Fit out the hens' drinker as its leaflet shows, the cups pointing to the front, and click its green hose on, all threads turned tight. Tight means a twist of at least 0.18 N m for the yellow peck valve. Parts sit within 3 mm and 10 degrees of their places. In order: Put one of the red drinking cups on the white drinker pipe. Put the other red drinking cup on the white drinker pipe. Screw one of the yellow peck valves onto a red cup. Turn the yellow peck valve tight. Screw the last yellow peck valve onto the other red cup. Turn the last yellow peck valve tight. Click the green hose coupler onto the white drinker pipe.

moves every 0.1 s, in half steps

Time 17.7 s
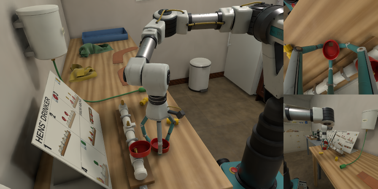C532 R513643391500600500415500448058t500465699i531518700m470517699e527550477

Rt500513497i483490495m517491496
R503492497
R503482497i483490496
R501466499i483489496
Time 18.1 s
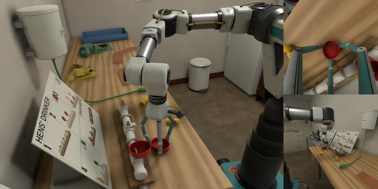C532 R513642391500600500415500448056t500467699i530518699m471517699e527550477

R501454499
R501454499
R501462499
hold
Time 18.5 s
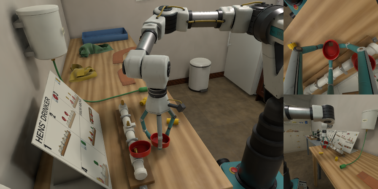C532 R513635391500600500415500448056t500467699i531518699m471517699e528547477

hold
hold
hold
hold
R511486503500510500500
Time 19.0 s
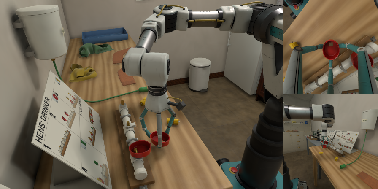C532 R512634391500600500415500448056t500467699i531518699m471517699e528546477

R518474511500526500500
R529462522500556500500
R535458533501586501500
R529454544501610501500e509462549
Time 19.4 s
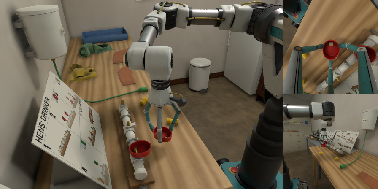C532 R516630394500600500404500471056t500467699i531518699m471517699e528543481

R516454550501622501500e512458551
R492456551500630500500
R471462546500632500500i484488496m516492496
R449470536500632500500
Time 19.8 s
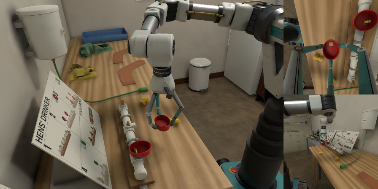C532 R516623402499600500408499539056t500467699i531518699m471517699e530536489

R438476527501632501500
R431482520500632503500
R427486515500632503500e502486496
R429492511500626503500
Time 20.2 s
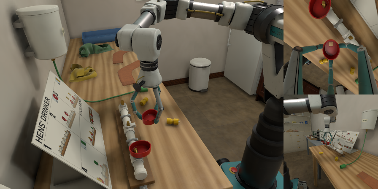C532 R505620407499600501459499591056t500466699i531517699m471517699e531534491

R432494508500618503500
R437498506498600504500
R442502505498580504500
R455506504500552503500
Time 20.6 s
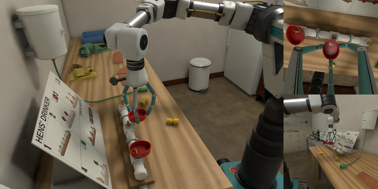C532 R494619408499600501517500598056t500466699i531517699m471517699e530534488

R469510504501528501500
R483508502501512501500
Ri483490495m515491496
hold
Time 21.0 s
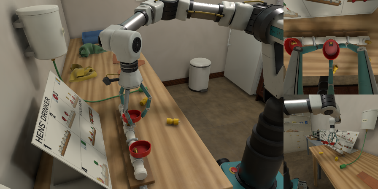C532 R490621409498600501530499595056t500467699i531517699m471517699e530535487

hold
hold
R501498499499500501500
R500500500497502500500
